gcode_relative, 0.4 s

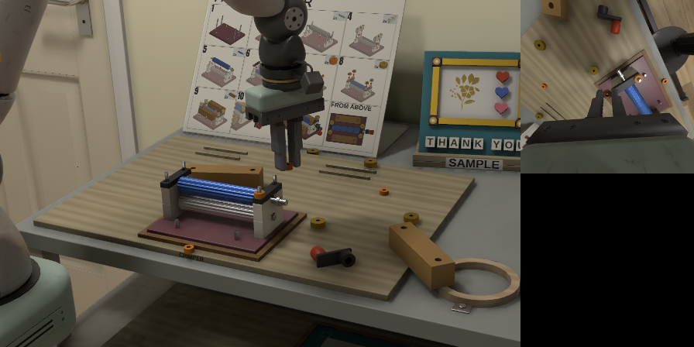R 432 -267 126, 1 0 -100, -86 50 -1, 14. Camera -659 -831 611, 81 45 -38, 47 -88 -5

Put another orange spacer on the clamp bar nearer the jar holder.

G91 G1 X-10.1 Y12.8 Z-0.7 A0.0 B0.0 C0.0 S11.4
